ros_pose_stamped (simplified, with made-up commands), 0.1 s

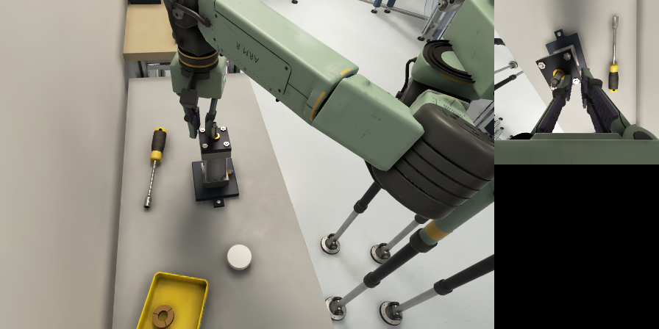R 679 92 164, 1 0 -100, 100 -1 1, 15. Base. Camera 575 513 584, 1 -63 -78, -99 -11 8
pose: {position: {x: 0.6793, y: 0.0921, z: 0.1641}, orientation: {x: 0.711, y: 0.703, z: 0.002, w: 0.002}}
gripper: {position: 0.0154}
base: {forward: 0.0000, left: 0.0000, turn_left: 0.000}

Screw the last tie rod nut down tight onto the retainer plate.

pose: {position: {x: 0.6785, y: 0.0916, z: 0.1640}, orientation: {x: 0.517, y: 0.856, z: -0.002, w: 0.001}}
gripper: {position: 0.0156}
base: {forward: -0.0001, left: 0.0000, turn_left: 0.000}
